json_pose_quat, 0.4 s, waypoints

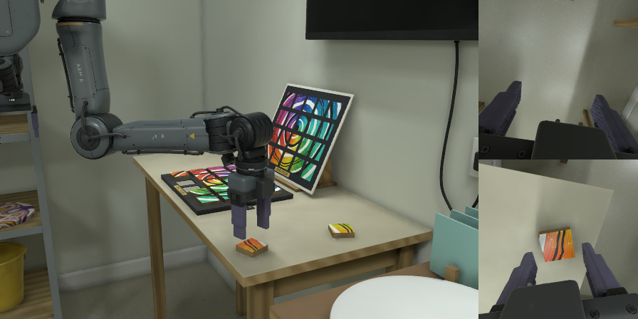R -239 -521 856, 0 0 -100, -35 94 0, 62. L 457 -78 967, 0 0 -100, 0 -100 0, 94. Base. Camera -1032 -129 1246, 88 -40 -26, -42 -91 -1
{"right": {"position": [-0.239, -0.521, 0.856], "rotation": [0.000, -0.179, 0.984, -0.001], "gripper": 0.062}, "left": {"position": [0.457, -0.078, 0.967], "rotation": [0.000, 1.000, 0.000, 0.000], "gripper": 0.094}, "base": [0.000, 0.000, 0.000]}

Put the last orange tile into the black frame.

{"right": {"position": [-0.236, -0.522, 0.824], "rotation": [0.000, -0.174, 0.985, -0.001]}, "left": {"position": [0.456, -0.078, 0.967]}}
